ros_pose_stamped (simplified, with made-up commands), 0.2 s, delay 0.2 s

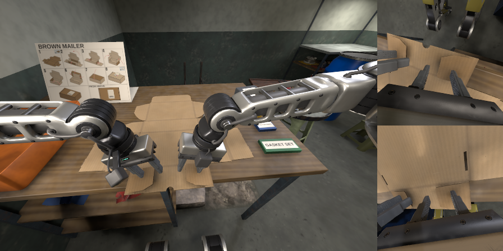R 319 -29 28, 0 29 -96, 0 -96 -29, 50. L 318 90 29, 0 -28 -96, -1 96 -28, 50. Base. Head -5 42. Camera 123 -7 375, 74 -7 -67, -9 -100 0
right_pose: {position: {x: 0.3185, y: -0.0288, z: 0.0284}, orientation: {x: -0.990, y: -0.001, z: 0.000, w: 0.144}}
right_gripper: {position: 0.0502}
left_pose: {position: {x: 0.3181, y: 0.0900, z: 0.0288}, orientation: {x: 0.004, y: -0.990, z: 0.142, w: 0.001}}
left_gripper: {position: 0.0503}
base: {forward: 0.0000, left: 0.0000, turn_left: 0.000}
head: {pan: -0.088, tilt: 0.732}

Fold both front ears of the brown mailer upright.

right_pose: {position: {x: 0.3241, y: -0.0483, z: 0.0906}, orientation: {x: -0.989, y: -0.001, z: 0.001, w: 0.148}}
right_gripper: {position: 0.0501}
left_pose: {position: {x: 0.3245, y: 0.1101, z: 0.0907}, orientation: {x: 0.004, y: -0.989, z: 0.147, w: 0.002}}
left_gripper: {position: 0.0501}
base: {forward: -0.0001, left: -0.0001, turn_left: 0.000}
head: {pan: -0.087, tilt: 0.731}
